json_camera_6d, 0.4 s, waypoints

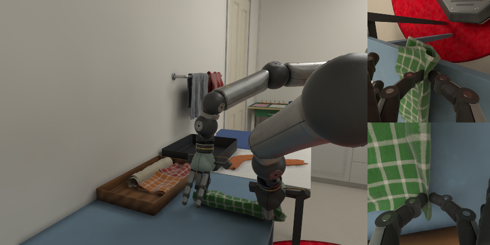R 61 243 858, -5 100 7, -44 4 -90, 0, tips 0 -10 145, 23 89 140, 0 7 147, -23 86 142. L 258 262 755, 25 71 66, -36 70 -62, 0, tips 0 7 146, 23 -78 145, 0 -10 148, -23 -77 145. Camera 448, 0 -98 -19
{"right": {"position": [0.061, 0.243, 0.858], "rotation": [0.897, 0.079, -0.434, -0.438, 0.041, -0.898], "gripper": 0.000, "thumb": [0.000, -0.010, 0.145], "index": [0.023, 0.089, 0.140], "middle": [0.000, 0.007, 0.147], "ring": [-0.023, 0.086, 0.142]}, "left": {"position": [0.258, 0.262, 0.755], "rotation": [0.900, 0.081, -0.429, -0.358, 0.699, -0.620], "gripper": 0.000, "thumb": [0.000, 0.007, 0.146], "index": [0.023, -0.078, 0.145], "middle": [0.000, -0.010, 0.148], "ring": [-0.023, -0.077, 0.145]}}

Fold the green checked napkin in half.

{"right": {"position": [0.050, 0.262, 0.839], "rotation": [0.898, 0.081, -0.433, -0.437, 0.041, -0.898], "gripper": 0.000, "thumb": [0.000, 0.003, 0.139], "index": [0.023, 0.090, 0.140], "middle": [0.000, -0.012, 0.138], "ring": [-0.023, 0.087, 0.141]}, "left": {"position": [0.247, 0.282, 0.736], "rotation": [0.900, 0.080, -0.429, -0.357, 0.700, -0.619], "gripper": 0.000, "thumb": [0.000, -0.006, 0.139], "index": [0.023, -0.078, 0.145], "middle": [0.000, 0.012, 0.138], "ring": [-0.023, -0.077, 0.145]}}
